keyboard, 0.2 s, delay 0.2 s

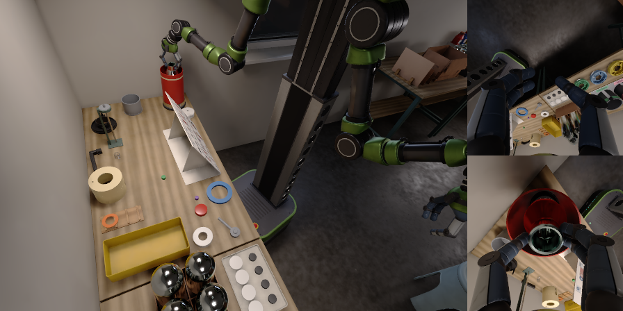R -280 766 1353, 0 100 0, 97 0 -22, 46, tips 0 -32 145, 12 32 147, -12 31 147. L 632 591 327, 0 100 0, -27 0 -96, 32, tips 0 25 145, 12 -24 146, -12 -24 146. Base. Camera 1041, 8 74 67, 99 -11 0

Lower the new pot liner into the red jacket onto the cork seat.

R> a1 r17 z10 thumb 0 -1 0 middle 0 1 0
